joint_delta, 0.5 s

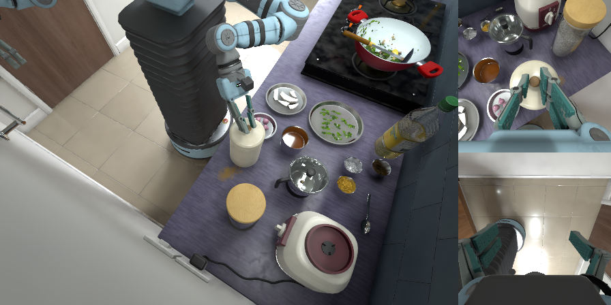R joints 68 21 46 9 -115 -16, 521 -387 156, 0 0 -100, 0 -100 0, 120. L joints 6 79 121 46 -99 -95, 358 526 193, 29 53 -80, 88 -48 0, 20. Torso joints 339. Camera 691 658 715, -39 -23 -89, -50 87 0

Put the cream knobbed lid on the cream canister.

R500500501500500500500 L491499501495506504492
